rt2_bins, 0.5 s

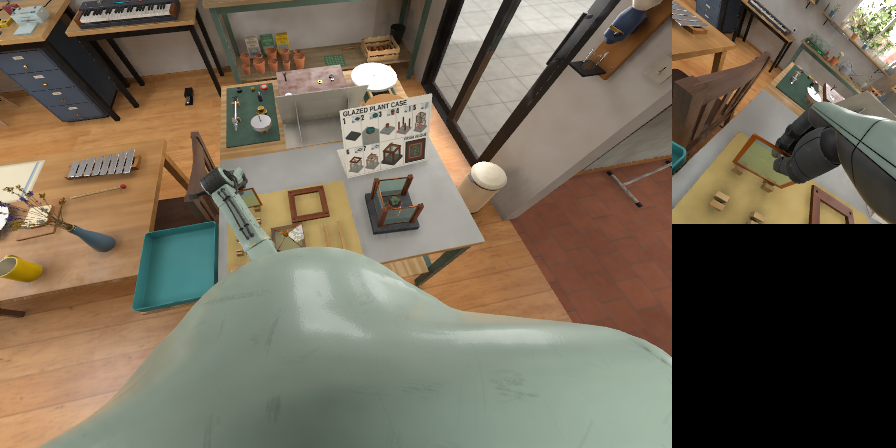R 717 233 144, 2 0 -100, 100 -3 2, 0, tips 20 46 148, 31 62 150, 8 63 149, -13 49 73. Camera 92 -15 934, 45 -11 -89, -23 -97 0

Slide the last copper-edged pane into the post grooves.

0 128 128 134 128 128 128 255 129 129 128 128 128 128 128 128 128 128 130 124
